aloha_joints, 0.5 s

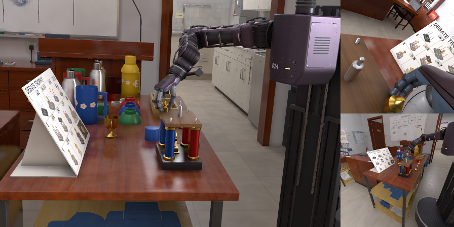R joints 76 66 -93 128 41 -63 67, 450 -192 928, -1 0 -100, 99 13 -1, 23, tips 9 21 104, 20 57 105, 5 56 105, -8 34 50, -18 34 45. Torso joints 683. Base. Camera 1051 1065 1245, -43 -87 -23, -90 43 5
[1.320, 1.152, -1.624, 2.236, 0.722, -1.100, 1.163, 0.29, 0.009, 0.021, 0.104, 0.020, 0.057, 0.105, 0.005, 0.056, 0.105, -0.008, 0.034, 0.050, -0.018, 0.034, 0.045, 0.683, 0.000, 0.000, 0.000]

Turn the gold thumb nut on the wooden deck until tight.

[1.446, 1.183, -1.728, 1.946, 1.632, -0.724, -0.351, 0.34, 0.011, 0.019, 0.104, 0.020, 0.059, 0.105, 0.005, 0.060, 0.105, -0.008, 0.034, 0.051, -0.017, 0.033, 0.048, 0.684, 0.000, 0.000, 0.000]
